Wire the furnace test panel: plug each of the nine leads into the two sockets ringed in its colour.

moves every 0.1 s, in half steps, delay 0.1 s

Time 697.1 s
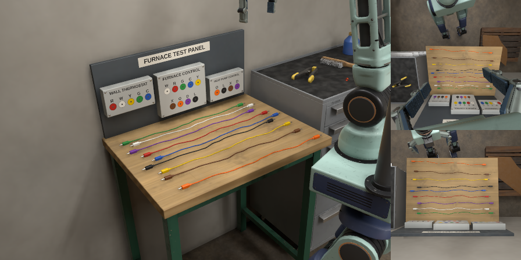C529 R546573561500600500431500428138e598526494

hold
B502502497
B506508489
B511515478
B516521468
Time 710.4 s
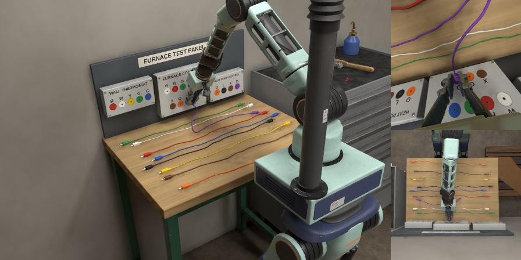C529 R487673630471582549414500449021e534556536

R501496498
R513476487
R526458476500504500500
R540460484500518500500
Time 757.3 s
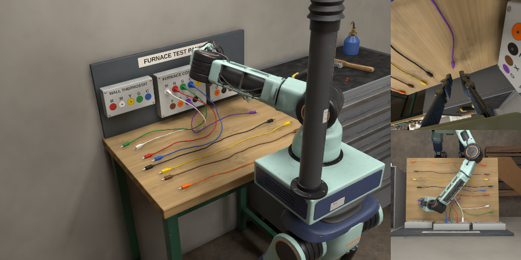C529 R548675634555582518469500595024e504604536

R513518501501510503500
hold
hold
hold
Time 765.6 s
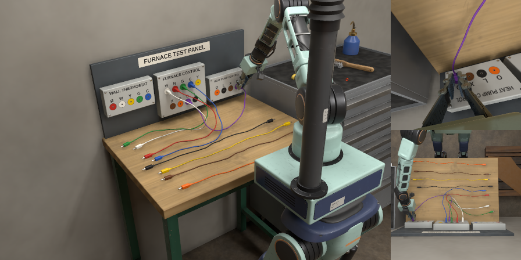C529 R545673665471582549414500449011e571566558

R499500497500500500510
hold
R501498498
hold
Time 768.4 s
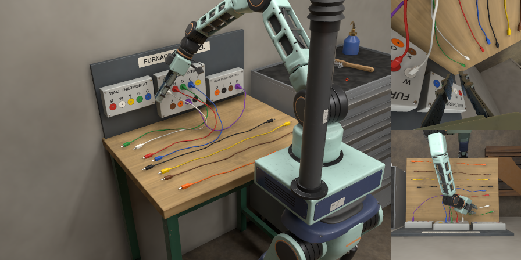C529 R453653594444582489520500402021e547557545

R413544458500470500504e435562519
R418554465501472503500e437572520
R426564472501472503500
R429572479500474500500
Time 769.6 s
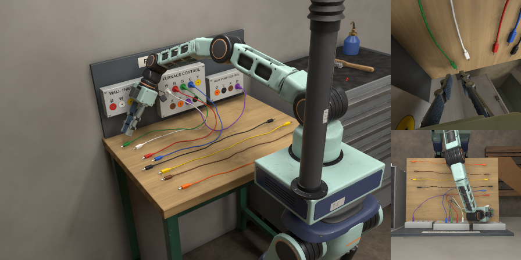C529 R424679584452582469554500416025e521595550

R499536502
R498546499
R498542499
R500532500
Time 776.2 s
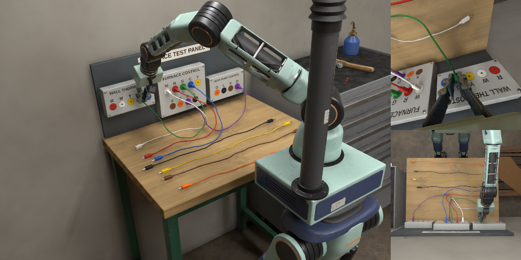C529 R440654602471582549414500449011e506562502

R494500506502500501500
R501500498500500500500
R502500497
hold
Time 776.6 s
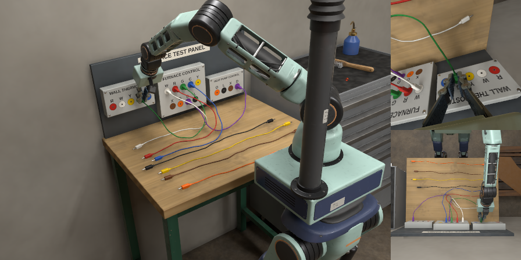C529 R440654602471582549414500449011e506561502

hold
R501500498500500500510
hold
hold
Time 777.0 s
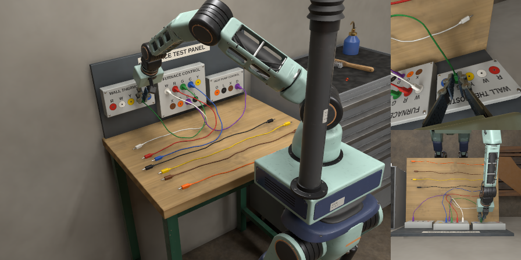C529 R440654602471582549414500449021e507561502

hold
R505488491
R513466475
R516456465500492500500
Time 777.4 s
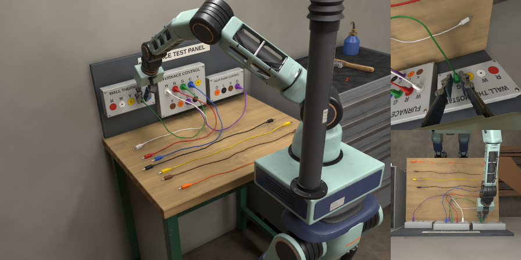C529 R441651600470582549414500449021e508558499

R513466466498478499500
R505482468498466499486
R496490467500462500500
R488494465500464500500
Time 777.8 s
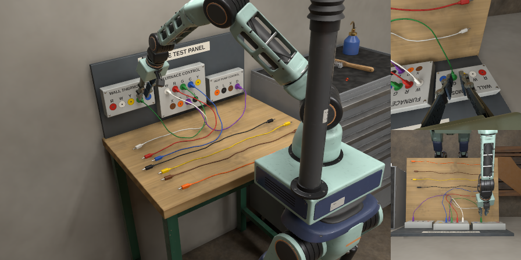C529 R442646592460582542427500431014e519548502

R485500467500464500500e531484530
R484506472500464500500e530492536
R486514477498464499500e528498547
R490520482498464499500e526502553
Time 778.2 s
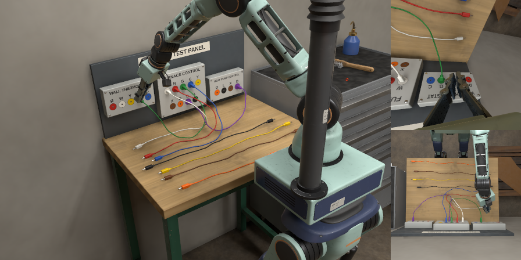C529 R439647586451582530449501414004e526545510

R492524486499464502500e524508557
R496526488499462502500
R496528491500462500500
R497528493500464500500
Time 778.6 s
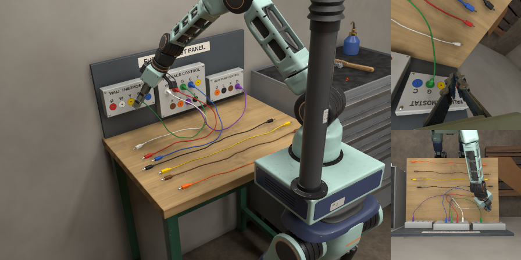C529 R438653583445582515475501403004e531548522

R497528493500464500500
R499528495499464502500
R499530495499464502500
R499530495500464500500
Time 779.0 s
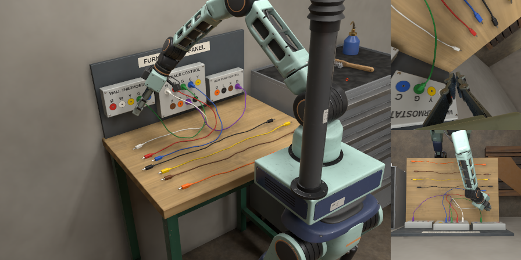C529 R437659582443582499502500400004e533555533

R497530493500464500500
R499530495500464500500
R500532496500464500500
R500532496500464500500
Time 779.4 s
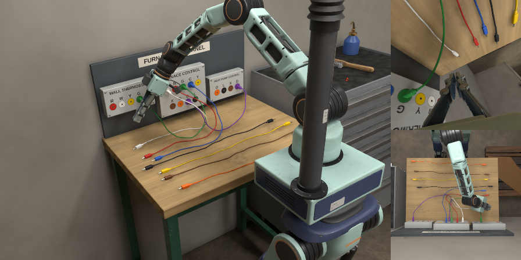C529 R437666580445582483530500405004e531564541

R499532495500466500500
R500534496500466500500
R500536496500464500500
R501538498500468500500
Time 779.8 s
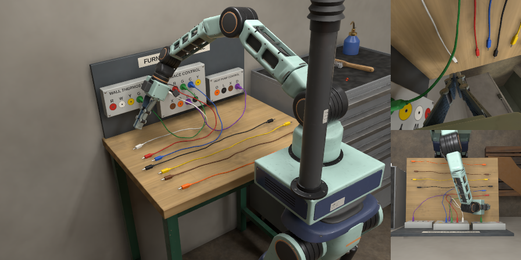C529 R437673579452582469555500416004e528576548

R499536497500476500500
R500526496500484500500
R499512497
R500502500
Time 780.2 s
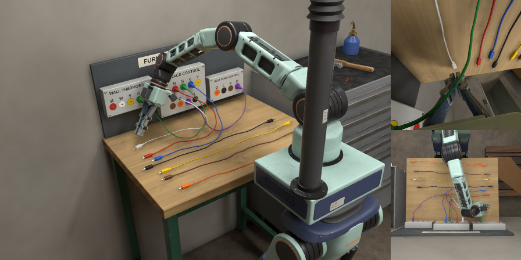C529 R437679579457582463565500424004e525584550

hold
hold
R500512500
R500522500
R498530499
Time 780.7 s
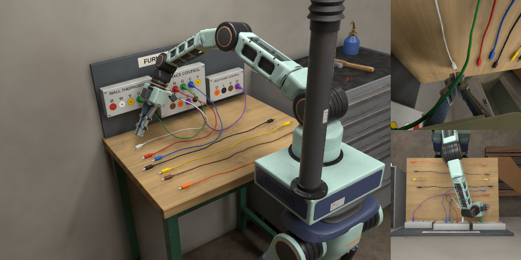C529 R437681579457582463565500424004e525586550

R498530499499500502518
R500520500
R501506503500500500500
hold
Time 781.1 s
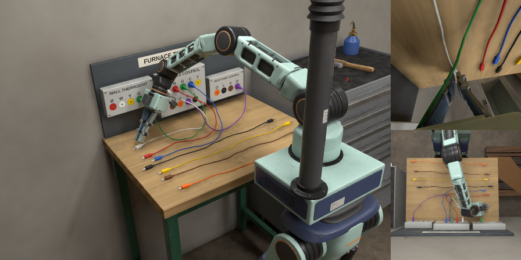C529 R436685579456582463565501424018e525588551

hold
R500514500
R500526500
R501530498
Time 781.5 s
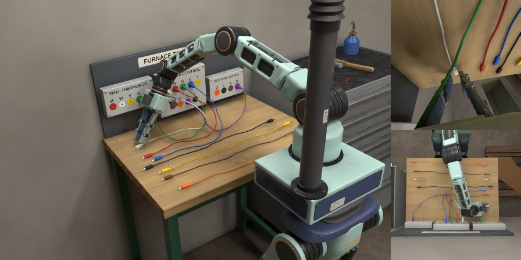C529 R437687579456582463565501424022e525590552

R498522499
R498512499
hold
hold
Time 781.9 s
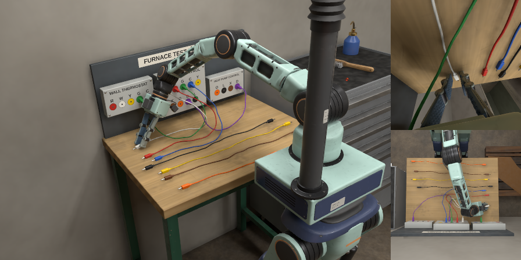C529 R437690579456582463565501424022e524591552

R500506500498500499478
hold
hold
hold
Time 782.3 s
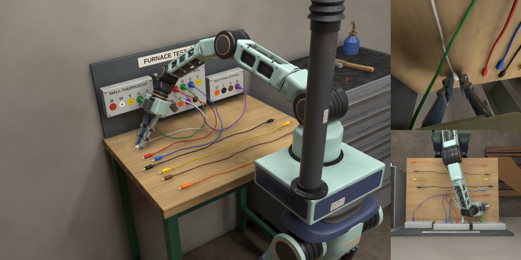C529 R437690579456582463565500424012e524592552

hold
hold
R500494500e495492492
R500474500500504500500
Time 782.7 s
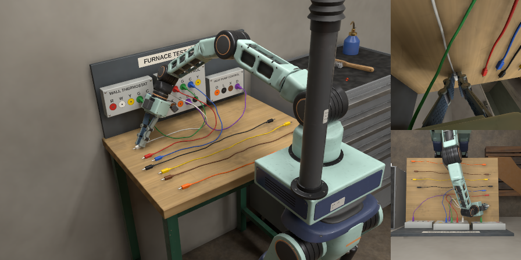C529 R437690579456582463565500424011e524591552

R497460498500514500500
R497460501500526500500
R497468501500534500500
R499472502500536500500
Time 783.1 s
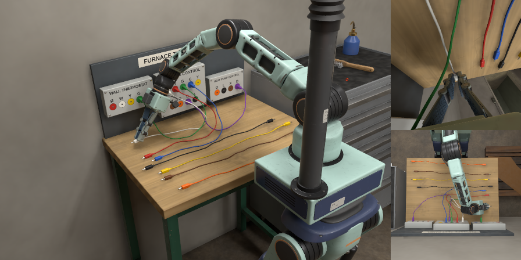C529 R436682579450582471550500413011e527579549

R499474502499534497500
R499476502499534497500
R497478501500534500500
R497478501500534500500
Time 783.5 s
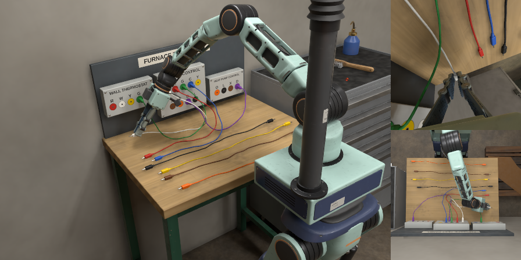C529 R436677579445582486525500403011e530568543

R496476502500536500500
R496478502500536500500
R498480503500534500500
R496478502500534500500
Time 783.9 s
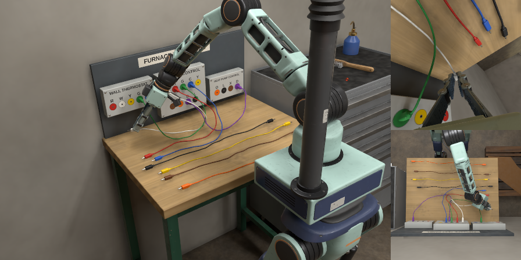C529 R435672580442582501498500400011e530560536

R496478502501534498500
R497480501501536498500
R496480500500536500500
R495480501500536500500
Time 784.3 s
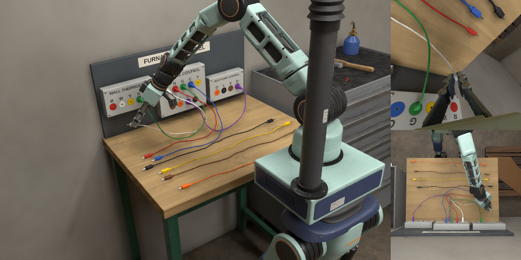C529 R434667580445582517471500404011e526554526

R496480502500536500500
R496480500501536498500
R496480500501536498500
R493478500500536500500
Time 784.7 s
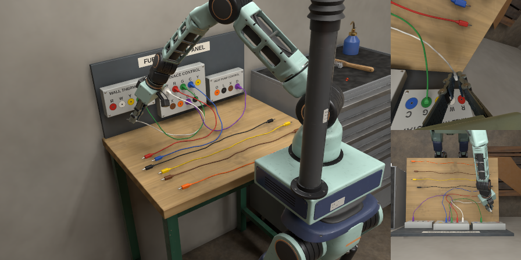C529 R434663580452582531446500416011e518552510

R493480503500536500500
R492478502501536498500
R489476503501536498500
R490478506500536500500e453544423
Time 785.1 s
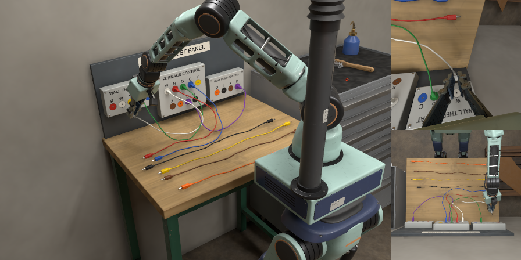C529 R432657581462582542426500433011e508556493

R487480511500532500500
R485484514503524499500
R487492513503516499500
R496498507502508501500
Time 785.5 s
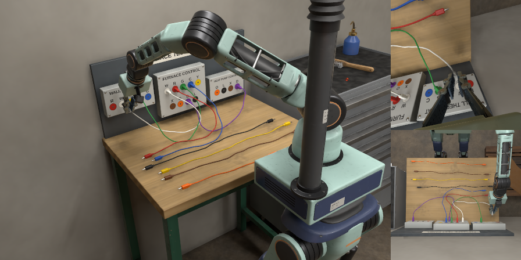C529 R429654583471582549415501448011e500566484

hold
hold
hold
hold
hold
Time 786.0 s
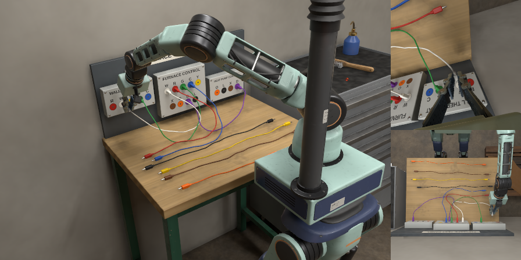C529 R429654583471582550414500449011e500566483

R501502503
hold
R500502500
hold
hold
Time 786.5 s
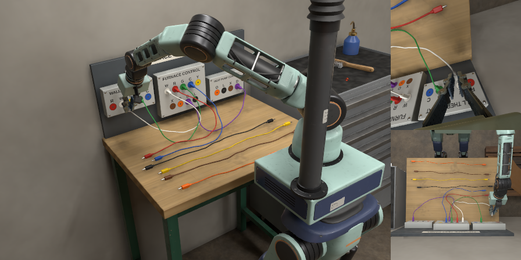C529 R429654584471582550414500449011e500566484

R492498509
R485498521498500499500
R484500527
R486500524499500502500
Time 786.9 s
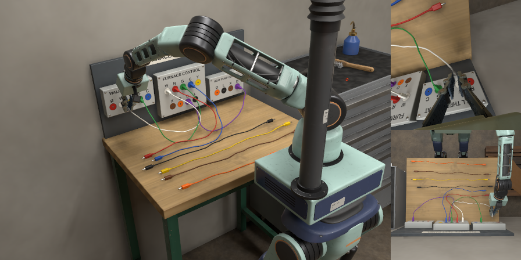C529 R427654587471582549414501449011e499569487

R487498518
R492498514
R494500510
R494500510
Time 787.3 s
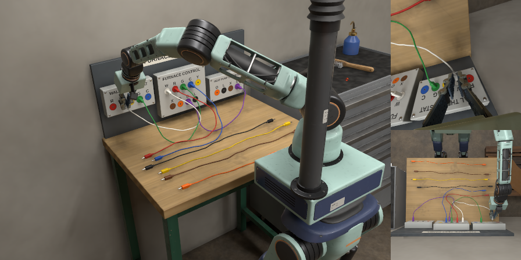C529 R425654590471582549414500449011e498571491

hold
hold
R493500512
R489502519503500502500
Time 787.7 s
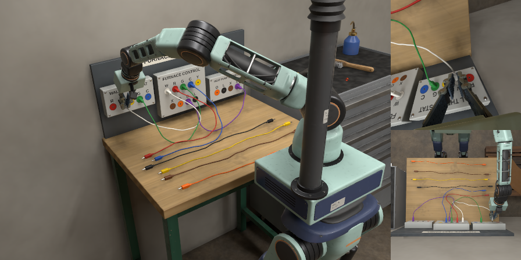C529 R424654591471582549414500449011e498571492

R486502524
R485500526505498503500
R484500527
hold
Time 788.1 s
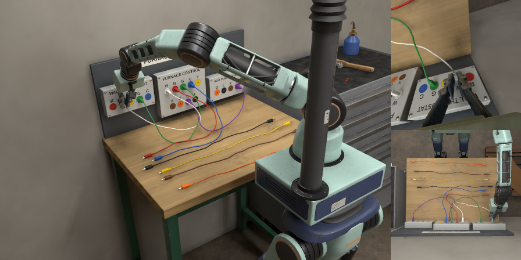C529 R423654593471582549414500449011e497573494

hold
R495500509503500502500
R501500498502500501500
R502500497
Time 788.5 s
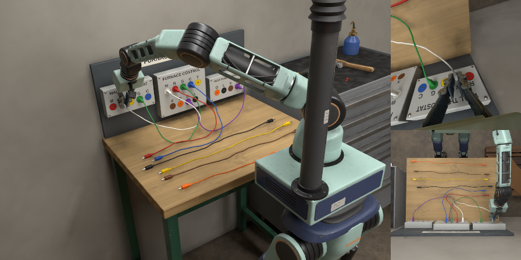C529 R423654593471582549414500449011e497572493

hold
hold
hold
R501500498500500500510
hold
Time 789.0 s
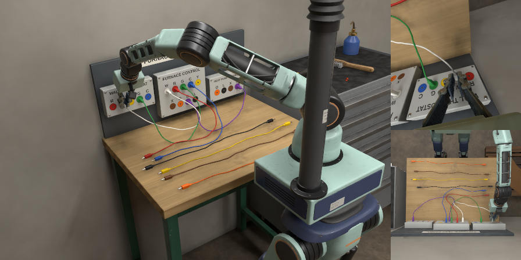C529 R423654593471582549414500449011e497572493

hold
hold
R505488491
R516468477
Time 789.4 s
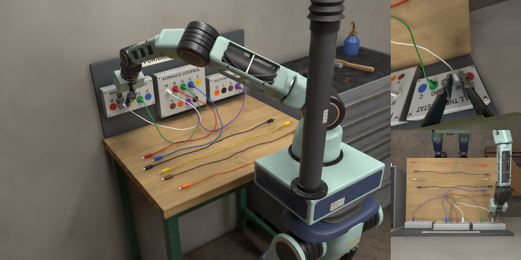C529 R423654592471582549414500449021e498571492

R524456463500492500486
R526466460498476499500
R528480461498466499500
R531490463500464500500e560432517
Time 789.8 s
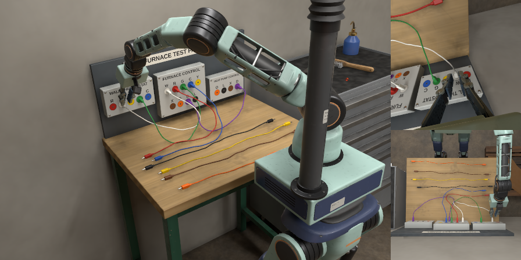C529 R428646585465582545421500439009e507557489

R530496462500462500500e559442526
R527500463498462499500e562450537
R527500467498464499500e560456543
R528500468500464500500
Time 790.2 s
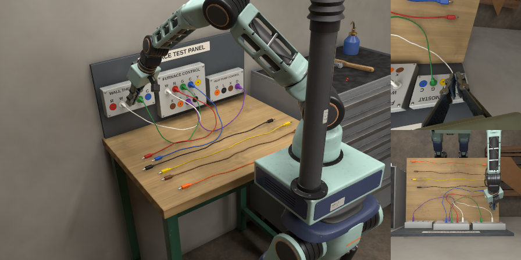C529 R435646576454582534441500419004e521545496

R527506467500462500500
R525512470498462499500
R523518474498462499500
R519524476500462500500
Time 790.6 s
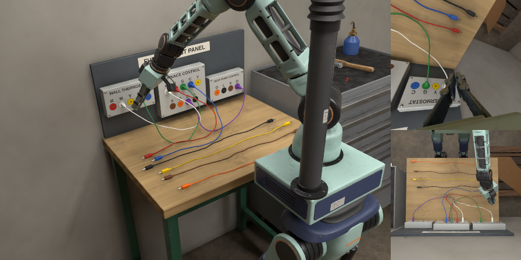C529 R441647570446582520465500406004e532540506

R517530480500462500500
R515536483498462499500
R511538486498462499500e499518541
R510538487500464500500
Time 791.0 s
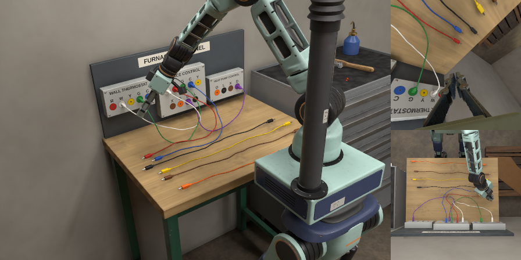C529 R444654565443582504493500400004e534543516

R510540487500462500500
R511540490500462500500
R508542491500464500500
R506544490500464500500
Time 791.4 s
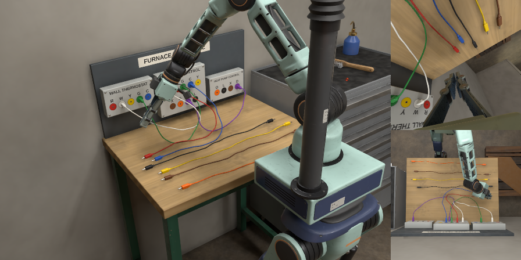C529 R446663563444582488522500402004e532549526

R508546491500464500500
R507548492500464500500
R507548492500468500500
R506546494500474500500
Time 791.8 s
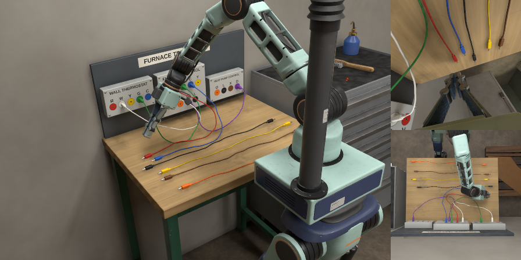C529 R447673560450582473548500412004e529559534

R504532498500484500500
R501514498
hold
R500498500500500500500
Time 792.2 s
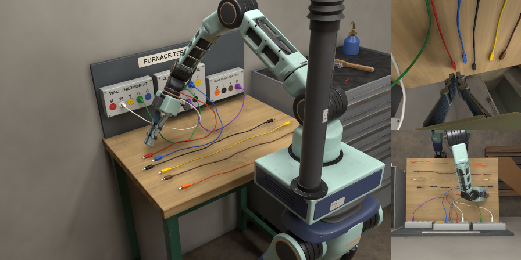C529 R448679560453582468556500417004e528562537

hold
hold
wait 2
R498500499
hold
